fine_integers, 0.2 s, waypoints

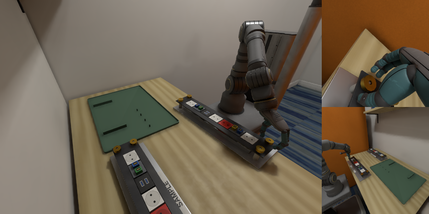R 298 317 65, 0 0 -100, 17 99 0, 42, tips 13 12 104, 17 67 105, 3 67 105. Base. Camera 795 451 453, -40 -73 -55, -87 50 -3
29779,31685,6493,-2612,-31301,69,4206,1278,1215,10426,1749,6671,10517,296,6690,10504,0,0,0

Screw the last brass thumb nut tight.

29815,31706,6227,-2614,-31305,70,4203,1290,1225,10428,1745,6644,10535,300,6618,10500,-6,-16,0
